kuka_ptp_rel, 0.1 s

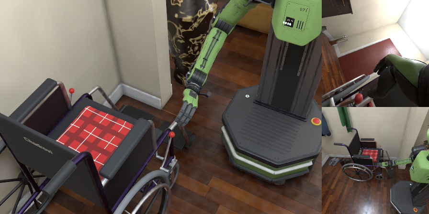R joints -22 27 97 17 -6, 462 -284 591, 84 -15 -53, 52 51 68, 54, tips 15 12 124, 21 81 125, 4 81 125, -12 82 122. Torso joints 482. Camera 1314 212 1887, -52 -36 -77, -50 86 -6

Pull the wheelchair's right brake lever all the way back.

PTP_REL {A1 0.17, A2 0.25, A3 -2.67, A4 2.73, A5 -0.50}
GRIP(53.5)
